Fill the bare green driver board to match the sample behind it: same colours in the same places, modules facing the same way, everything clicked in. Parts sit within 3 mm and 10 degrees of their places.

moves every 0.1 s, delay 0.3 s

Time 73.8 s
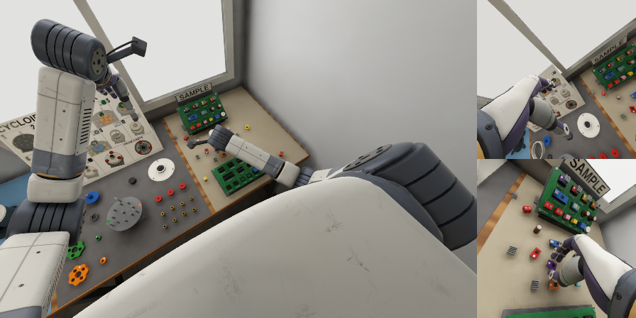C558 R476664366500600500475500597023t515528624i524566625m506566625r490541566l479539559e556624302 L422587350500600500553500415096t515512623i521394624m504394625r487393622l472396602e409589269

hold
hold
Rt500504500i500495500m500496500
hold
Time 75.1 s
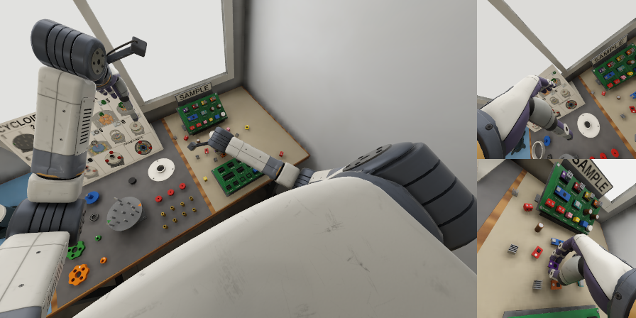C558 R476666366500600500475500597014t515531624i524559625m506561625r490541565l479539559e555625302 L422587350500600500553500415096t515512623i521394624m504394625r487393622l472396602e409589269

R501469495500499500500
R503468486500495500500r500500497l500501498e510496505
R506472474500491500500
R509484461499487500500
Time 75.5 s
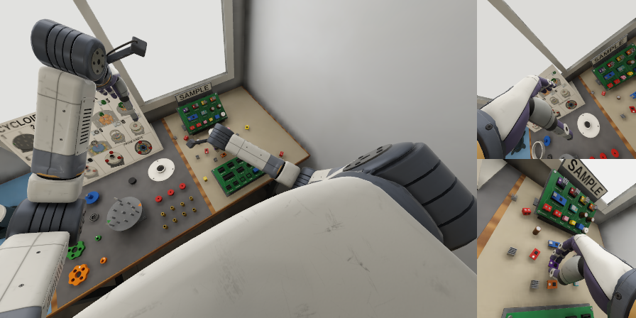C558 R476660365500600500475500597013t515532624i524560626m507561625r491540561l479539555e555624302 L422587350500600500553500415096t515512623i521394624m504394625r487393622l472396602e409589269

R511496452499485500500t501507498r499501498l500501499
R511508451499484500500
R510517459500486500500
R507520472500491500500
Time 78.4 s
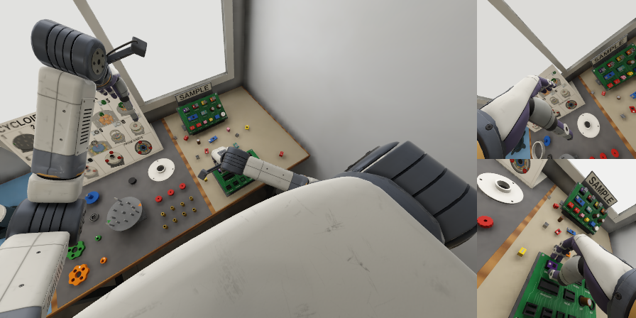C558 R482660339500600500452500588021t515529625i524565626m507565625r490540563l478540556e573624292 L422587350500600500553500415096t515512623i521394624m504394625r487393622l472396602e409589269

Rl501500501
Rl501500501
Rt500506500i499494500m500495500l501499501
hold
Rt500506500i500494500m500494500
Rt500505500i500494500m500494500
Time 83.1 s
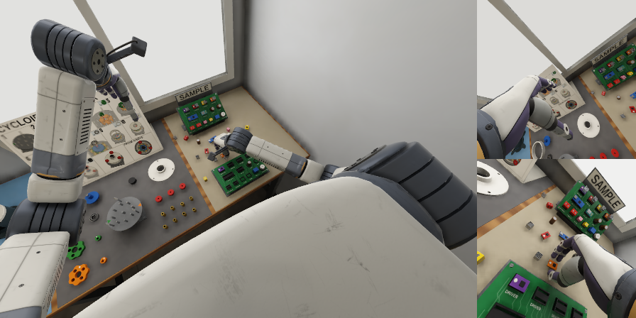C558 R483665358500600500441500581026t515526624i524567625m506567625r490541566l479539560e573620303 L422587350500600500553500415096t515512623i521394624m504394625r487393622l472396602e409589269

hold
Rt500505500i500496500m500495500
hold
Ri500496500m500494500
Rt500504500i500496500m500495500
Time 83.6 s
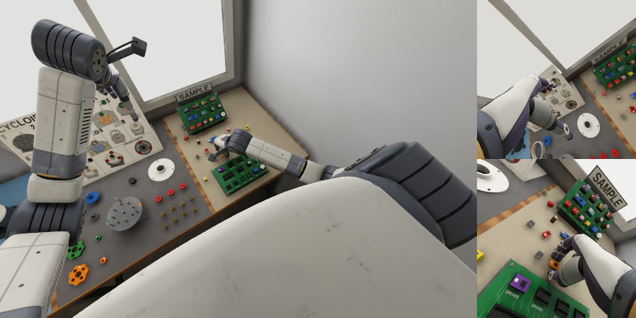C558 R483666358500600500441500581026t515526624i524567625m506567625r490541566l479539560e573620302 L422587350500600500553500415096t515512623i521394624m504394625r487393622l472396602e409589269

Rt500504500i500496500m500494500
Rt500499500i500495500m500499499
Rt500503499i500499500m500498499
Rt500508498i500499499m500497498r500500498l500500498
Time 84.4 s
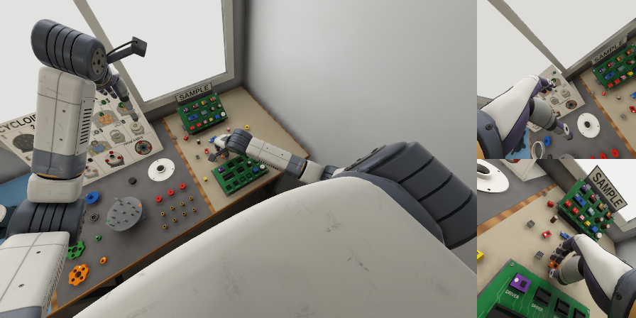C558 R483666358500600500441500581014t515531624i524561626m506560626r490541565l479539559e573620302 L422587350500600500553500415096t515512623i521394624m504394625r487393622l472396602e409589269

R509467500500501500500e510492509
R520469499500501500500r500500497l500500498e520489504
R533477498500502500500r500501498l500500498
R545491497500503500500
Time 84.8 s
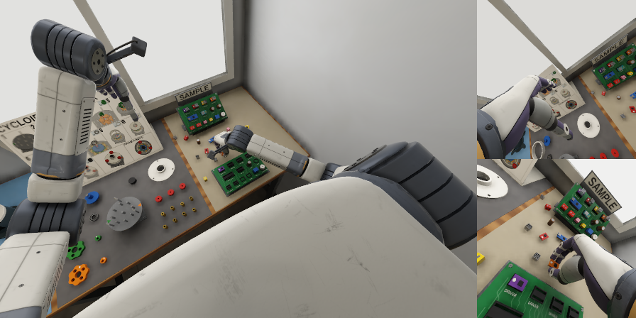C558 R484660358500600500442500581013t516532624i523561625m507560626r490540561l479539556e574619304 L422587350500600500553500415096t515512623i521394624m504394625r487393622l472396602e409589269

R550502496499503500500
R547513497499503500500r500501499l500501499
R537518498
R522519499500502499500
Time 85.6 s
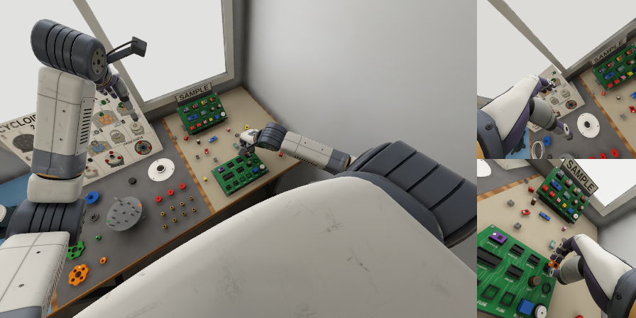C558 R510657356500600500447500585013t516532624i523561625m507559625r490542558l478541552e598607298 L422587350500600500553500415096t515512623i521394624m504394625r487393622l472396602e409589269

hold
R499502501500497500500
R499504502500494500500
R500505502
R500504501
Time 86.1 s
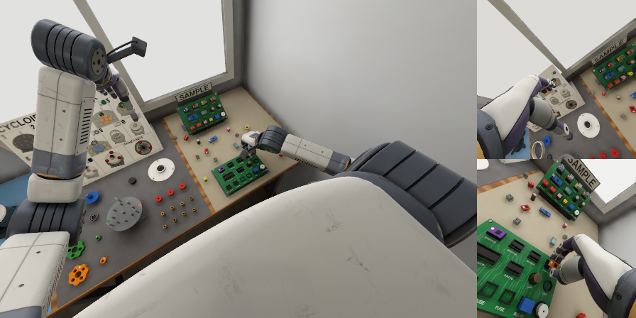C558 R511659356500600500447500585013t516532624i523561625m507559625r490542558l478541552e598608297 L422587350500600500553500415096t515512623i521394624m504394625r487393622l472396602e409589269

R500503499
R500502499t500506498i500498499m500497499
Rt500502500i500499500m500499500
Rt500499500i500501500m500501500
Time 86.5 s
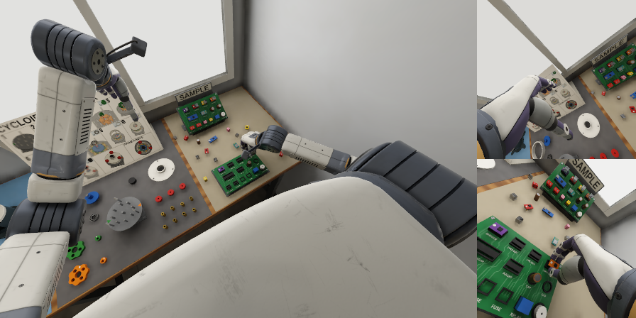C558 R511661357500600500443500582013t516532624i523561625m507559625r490542558l478541552e599607298 L422587350500600500553500415096t515512623i521394624m504394625r487393622l472396602e409589269

Rt500497500i500503500m500503500
Rt500497500i500504500m500503500
Ri500503500
Rt500499500i500501500m500503500r500500502l500499502
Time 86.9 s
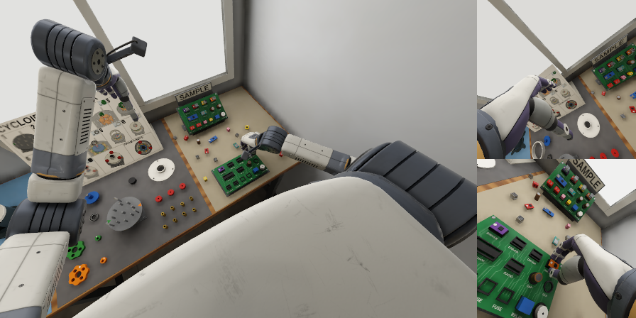C558 R511661357500600500443500582014t515531625i524561625m507560626r490542558l478541552e598607298 L422587350500600500553500415096t515512623i521394624m504394625r487393622l472396602e409589269

Rl501498503
R500499500r500497504l500499505
R500494500r500497504
R500489500l500500503
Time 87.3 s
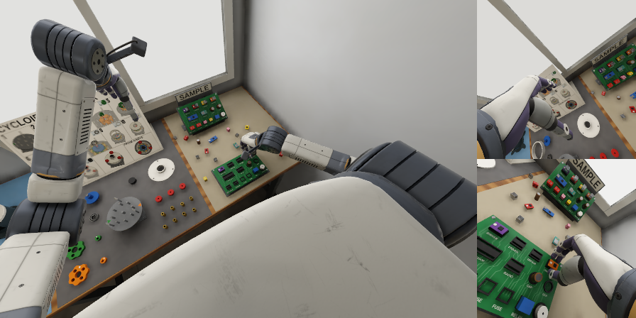C558 R511661357500600500443500582021t515528625i524565625m507564626r490542558l478541553e598607298 L422587350500600500553500415096t515512623i521394624m504394625r487393622l472396602e409589269

R500490500r500500502
Rl501500501
Rr500501502l500500501
Rl500500501
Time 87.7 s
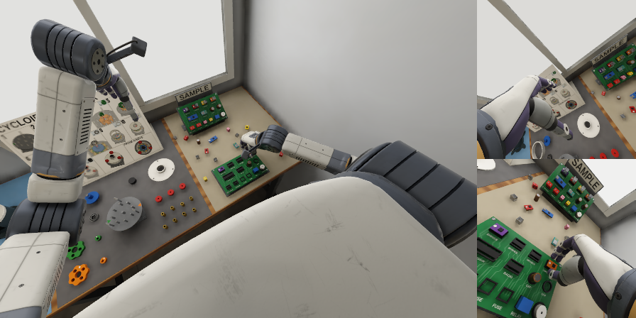C558 R511660357500600500443500582022t515528624i524565625m507565626r490539563l478539557e599606298 L422587350500600500553500415096t515512623i521394624m504394625r487393622l472396602e409589269

hold
Rt500505500i500496500m500494499r500500501
hold
Rt500505500i500495500m500494500
Rt500505500i500495500m500495500
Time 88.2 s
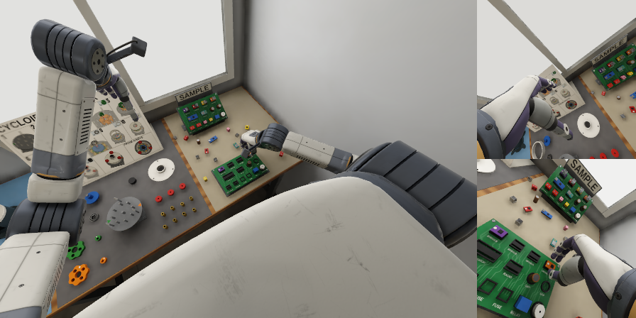C558 R511658357500600500443500582022t515528624i524565625m507565626r490540565l478539559e599606298 L422587350500600500553500415096t515512623i521394624m504394625r487393622l472396602e409589269

Rt500504500i500495500m500495500
Rt500505500i500495500m500495500
Rt500505500i500495500m500495500
Rt500505500i500495500m500496500
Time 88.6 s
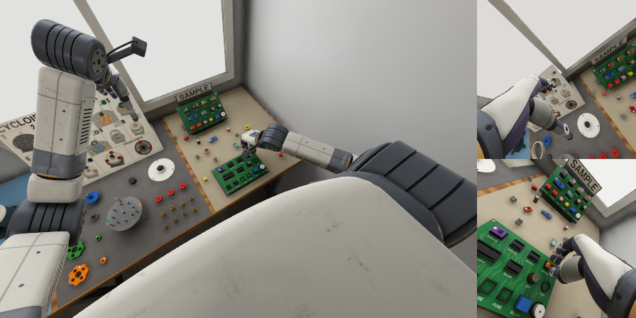C558 R511658357500600500443500582011t515533625i524560625m507559625r490540566l478539559e599606298 L422587350500600500553500415096t515512623i521394624m504394625r487393622l472396602e409589269

R500501500m500499500
R500504499t500505498i499497499m499497499r500501499
R500510499t500510496i499495498m499494497r500501498l501500498
R500515499t501513495i498494498m499493497r500500497l501500497
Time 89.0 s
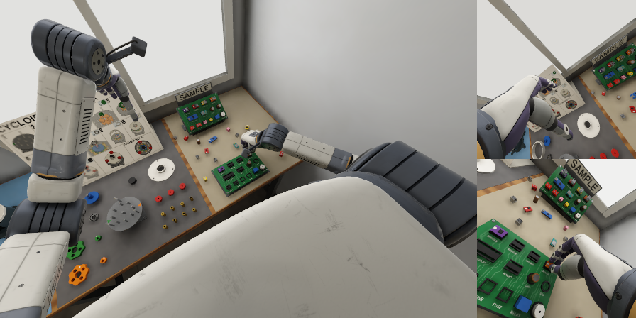C558 R511658357500600500443500582000t516540625i524553626m507552625r490540566l478539559e599606298 L422587350500600500553500415096t515512623i521394624m504394625r487393622l472396602e409589269

R501517499t500504499i500498499m500498500r500500497
R502516498499500500500t501506498i499498499m500498500r500500497l500500497
Rr500500497
Rr499501498l500501498
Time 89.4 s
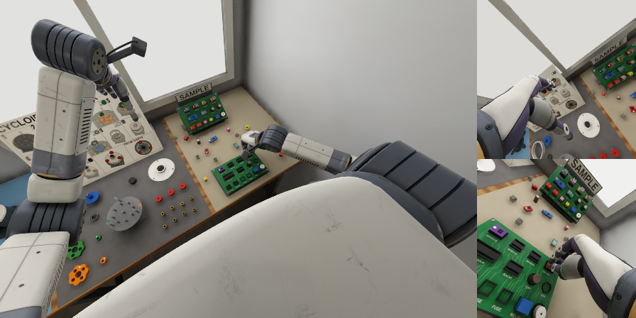C558 R511660357500600501443499582000t515542624i523551625m506549624r490540564l479539558e599607298 L422587350500600500553500415096t515512623i521394624m504394625r487393622l472396602e409589270

hold
R502515498
R502511498
R502505498
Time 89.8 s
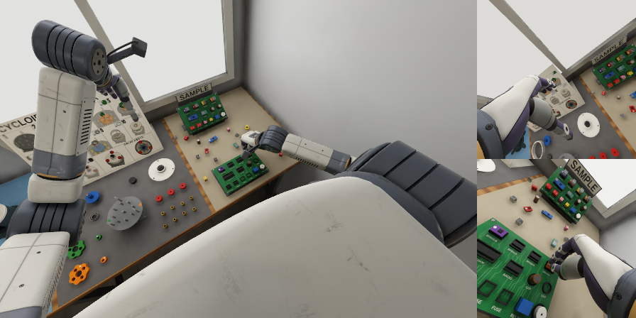C558 R511660358499600502443498582000t515542624i523551625m506549624r490540560l479540555e599607298 L422587350500600500553500415096t515512623i521394624m504394625r487393622l472396602e409590270

R502499498
R502494498
R502491498t500508498i500496499m500497499
R500488499500499500500t501509497m500496498r500501499l500500499
R496486500500497500500t501510497i499495498r500501498
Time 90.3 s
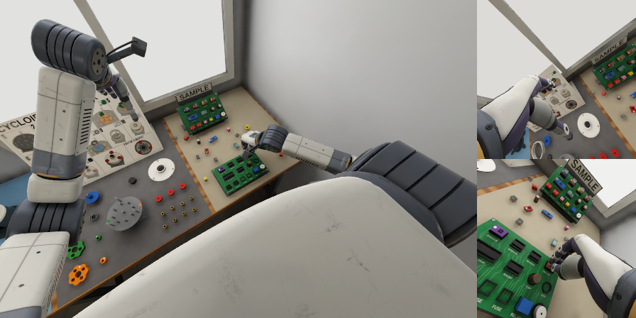C558 R511659357500600500443500582000t515542624i523551625m506550624r490541560l479540554e599606298 L422587350500600500553500415096t515512623i521394624m504394625r487393622l472396602e409589269

R491485503500495500500t501510496l500500499
R480487504500487500500t500504498i499501499m500501499r500500501l501500500
R469489505500479500500t500492500i501510501m500510500r500499505l501499503
R458494507500472500500t499484501i502514501m500516501r500499504l501499506
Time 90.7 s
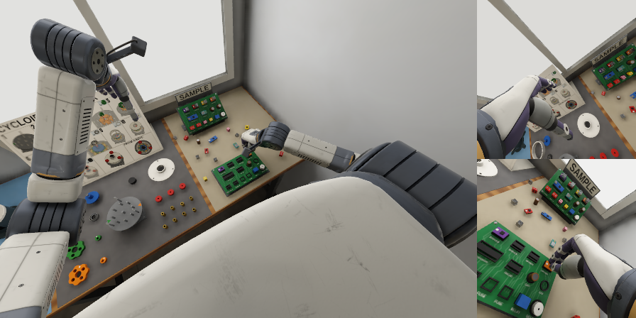C558 R511655356500600500441500581000t516543624i524551625m507550625r490542559l478540554e600604300 L422586350500600500553500415096t515512623i521394624m504394625r487393622l472396602e409589270

R451498508500467500500t499484501i500513500m500515501l500499505
R447500508500464500500r500500502
R447500508500464500500r500500502
R447503508499465501500r500500502
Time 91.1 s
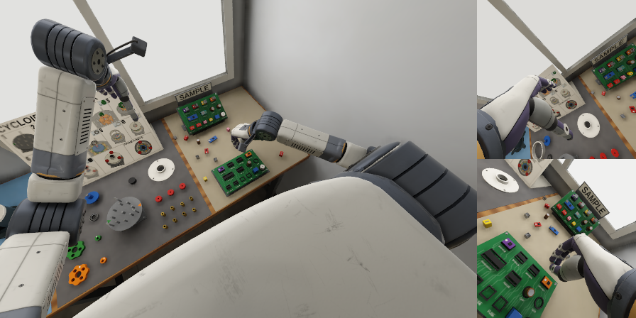C558 R500651358500600500423500564008t516536624i525559626m507559625r490541562l479539556e594603309 L422587350500600500553500415096t515512623i521394624m504394625r487393622l472396602e409589270

R449506508499466501500i500501500r500500502
R456512506500471501500
R465517505500477501500
R480518503500486500500
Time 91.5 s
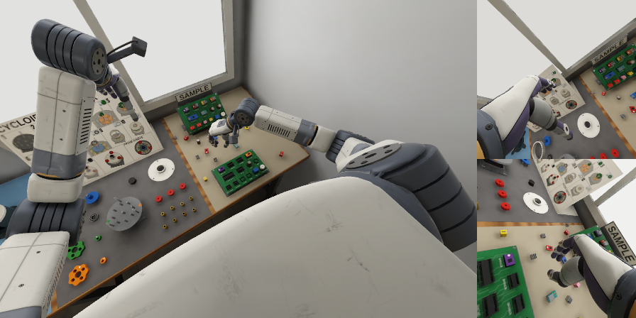C558 R482651361501600500403501525025t515527624i524567625m507567625r490541564l478539559e577603323 L422587350500600500553500415096t515512623i521394624m504394625r487393622l472396602e409589269

R491514501501493500500
R498508500
R500503500
R500500500500500501500
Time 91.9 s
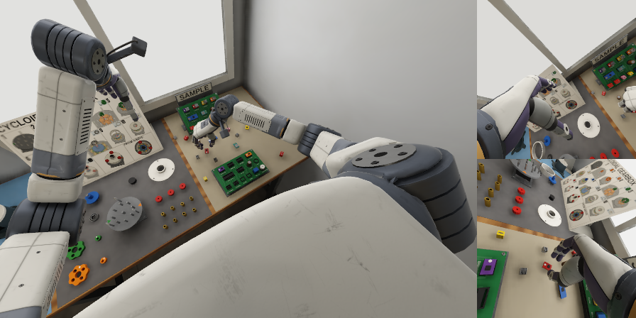C558 R465656363500600499401500489026t515526624i524568625m507568625r490541566l478539559e559604329 L422587350500600500553500415096t515512623i521394624m504394625r487393622l472396602e409589269

hold
hold
R500509500500501500500
R500517500500503500500
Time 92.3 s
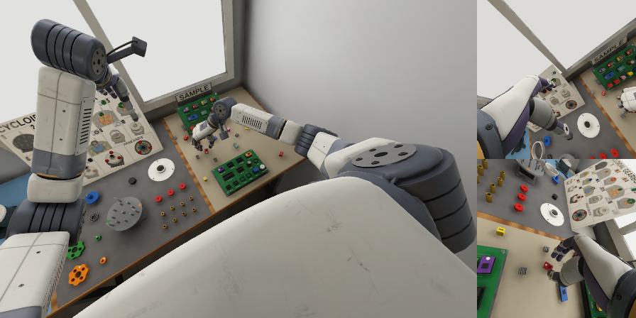C558 R464659364500600500401500485026t515526624i524568625m507568625r490541566l478539559e557605329 L422587350500600500553500415096t515512623i521394624m504394625r487393622l472396602e409589269

R500520500
R500515500
R500509500
R500505500t500505500i500496500m499495500
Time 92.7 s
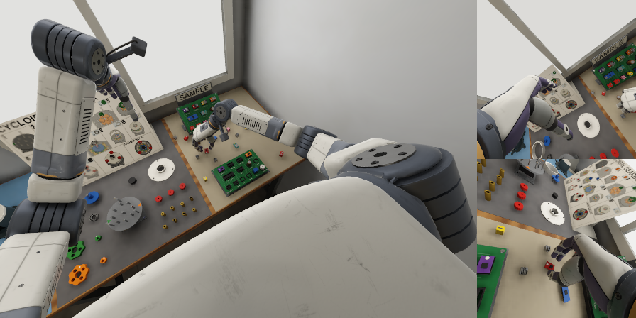C558 R464661364500600500401500486026t515526624i524568625m507568625r490541566l478539559e557606328 L422587350500600500553500415096t515512623i521394624m504394625r487393622l472396602e409589269

hold
Rt500505500i500496500m500495500
Rt500504500i500496500m500495500
Rt500504500i500496500m500495500
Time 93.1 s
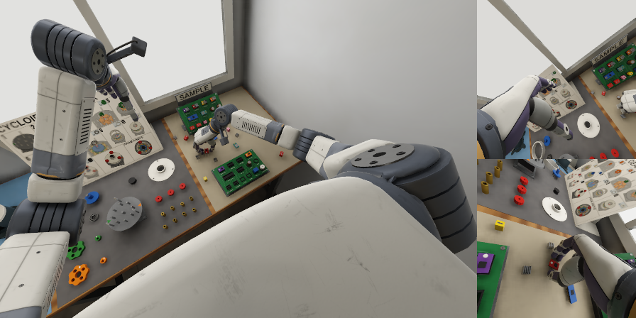C558 R464666364500600500401500488024t515527624i524567625m507567625r490541566l478539559e556607327 L422587350500600500553500415096t515512623i521394624m504394625r487393622l472396602e409589269

Rt500499500i500496500m500499500
Rt500503499i500499500m500498499
Rt501508497i499499499m500497498r500500498l501500498
R500499500t501509497r500500497
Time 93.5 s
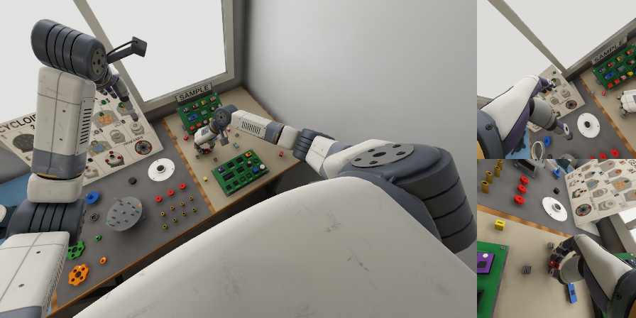C558 R464666364500600500401500488015t515532625i524562625m506561626r490541566l478539559e556607327 L422587350500600500553500415096t515512623i521394624m504394625r487393622l472396602e409589269

R500492500i499497499m500496499l501500497
R501483500t500507499r500500497
R502472499500502500500t500506499m500495498r500500497l500500498
R505467497500506499500l500500498
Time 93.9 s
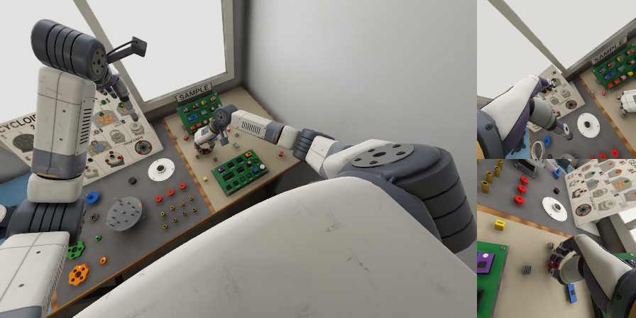C558 R464666364500600500401500488013t515533624i524562625m506561625r490541565l479539558e556607327 L422587350500600500553500415096t515512623i521394624m504394625r487393622l472396602e409589269

R512470492500514499500t500507498i500497499r500500497l500501498
R519477487500522500500
R525488482500529500500
R529495480500533500500m499497499r500501498l500501498
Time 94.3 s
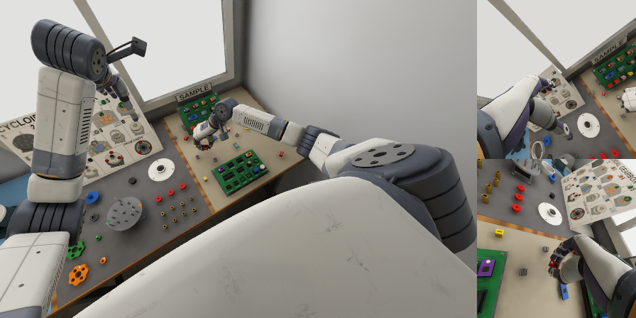C558 R465658363500600500401500489013t515532624i523561625m507560626r490540561l479539555e560605328 L422587350500600500553500415096t515512623i521394624m504394625r487393622l472396602e409589269

R531500478499536500500
R531501478499537500500e527515464
R530503478500536500500e520519460
R529507479500535500500e514520459
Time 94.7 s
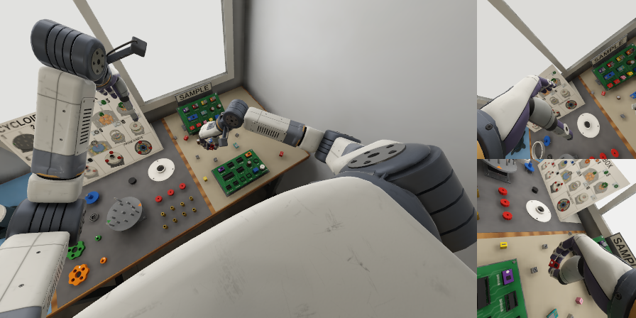C558 R472651358500600501402500521013t515532624i524561625m507560625r490540559l479540554e574606323 L422587350500600500553500415096t515512623i521394624m504394625r487393622l472396602e409589269

R524514482500530500500e508518463
R520519486500525500500
R512520491500515499500
R506516496500507499500
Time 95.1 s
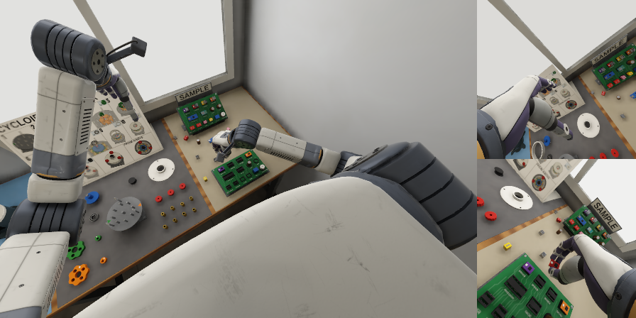C558 R485651349500600500424500565013t515533624i524561625m506560625r490541557l478541552e583612308 L422587350500600500553500415096t515512623i521394624m504394625r487393622l472396602e409589269

R501510499500502499500
hold
R500501500
hold
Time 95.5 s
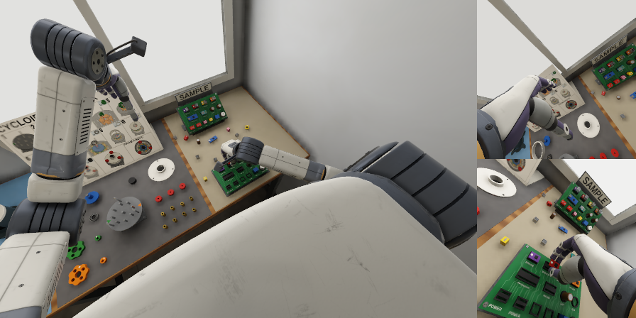C558 R492658344500600500446499584013t515533624i524561625m506560625r490541557l478541552e585617298 L422587350500600500553500415096t515512623i521394624m504394625r487393622l472396602e409589269

hold
R500502500500498500500
R499504500500496500500
R499504500
R499504500500498500500
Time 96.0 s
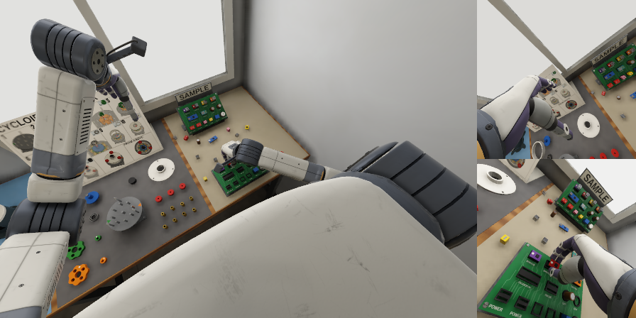C558 R492659344500600500447500585013t515533624i524561625m506560625r490541557l478541552e584617297 L422587350500600500553500415096t515512623i521394624m504394625r487393622l472396602e409589269

R500503500
R500503500t500505499m500497499r500501500
Rt500502500i500499500m500499500
Rt500499500i500501500m500501500r500499500
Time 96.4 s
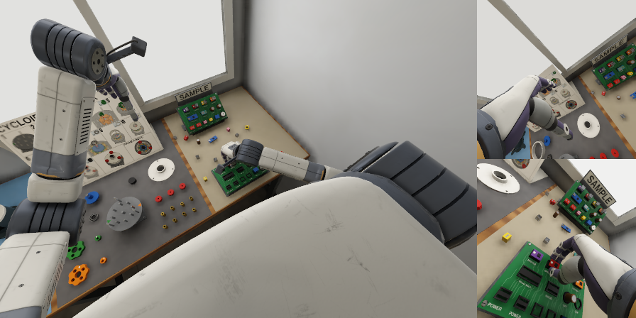C558 R492661344500600500443500582013t515533624i524561625m506560625r490541557l478541552e585616298 L422587350500600500553500415096t515512623i521394624m504394625r487393622l472396602e409589269

Rt500497500i500504500m500503500r500499500
Rm500503500
Ri500502500
Rm500502500r500500503l500500502
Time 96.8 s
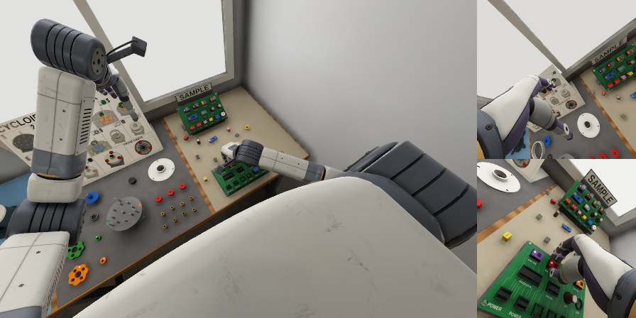C558 R492661344500600500443500582015t515531625i524562625m506561626r490541558l478541552e585616298 L422587350500600500553500415096t515512623i521394624m504394625r487393622l472396602e409589269

Rr500500504l500499503
R500499500r500499503
R500493500r500500502l501498503
R500488500r500500502l501498503
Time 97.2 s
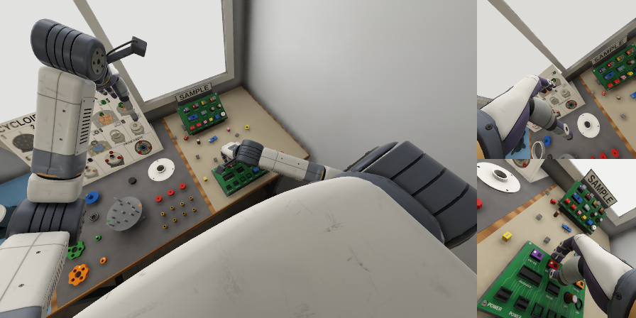C558 R492661344500600500443500582020t515529625i524565625m506564626r491541559l478541553e585616298 L422587350500600500553500415096t515512623i521394624m504394625r487393622l472396602e409589269

R501490500
Rr500500502l500500502
R500499500r499500502
hold
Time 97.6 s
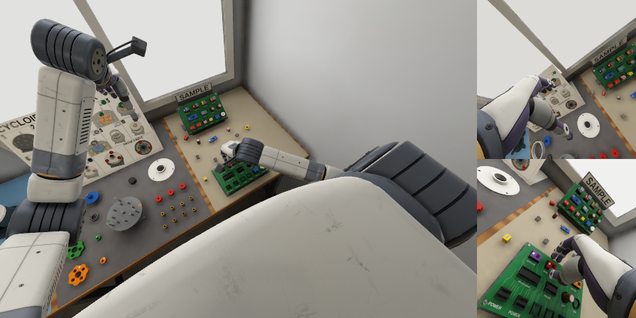C558 R492658344500600500443500582021t515529625i524565625m506565626r491541562l479538557e585616298 L422587350500600500553500415096t515512623i521394624m504394625r487393622l472396602e409589269

Rr500500502l500501501
Rt500506500i500496501m500494500
hold
Ri500495500m500494500
Rt500505499i500493499m500494499
Rt500505500i500493500m500494500
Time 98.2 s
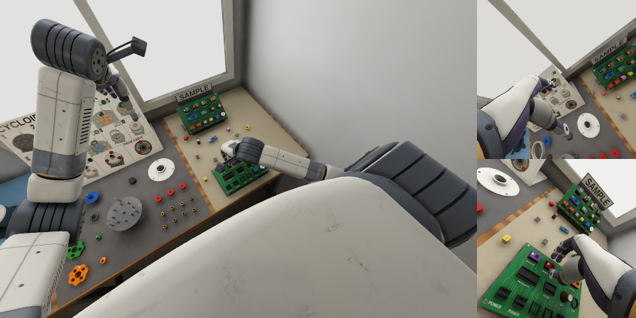C558 R492658344500600500443500582020t515529625i524565625m506565626r490540565l479539559e585616298 L422587350500600500553500415096t515512623i521394624m504394625r487393622l472396602e409589269

Ri500494500m500494500
Rt500504500i500494500m500495500
Rt500505500
R500502500t500504499i499496499m500497499
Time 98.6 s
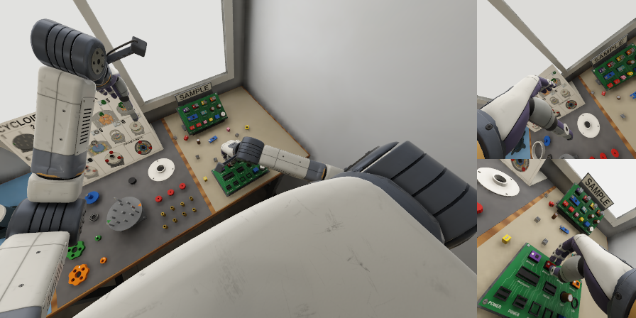C558 R492658344500600500443500582003t515537624i524556626m506555625r490541566l479539559e585616298 L422587350500600500553500415096t515512623i521394624m504394625r487393622l472396602e409589269

R501505500t501509497i499495498m500496498r500500498l500500498
R501510500t501507497i499496498r500500497l501500497
R501515500t500504499i500498499m500498499
R501517499i499498499r500500497l500501498
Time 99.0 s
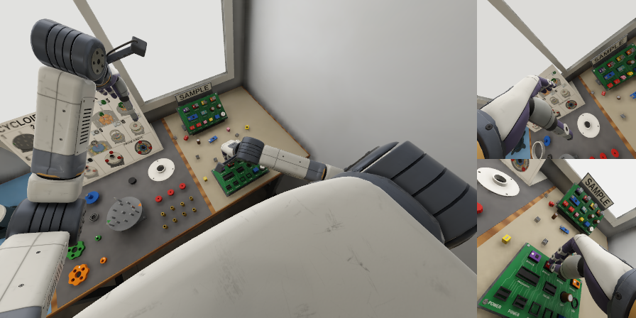C558 R492658344500600500443500582000t515541625i524551626m506551626r490541566l479539559e585616298 L422587350500600500553500415096t515512623i521394624m504394625r487393622l472396602e409589269

Rt501509498i499496499m500498500
Rt501513496i498494498m500496499r500500497l500501498
Rt501513495r500500497l500501498
Rt501511496l500501498
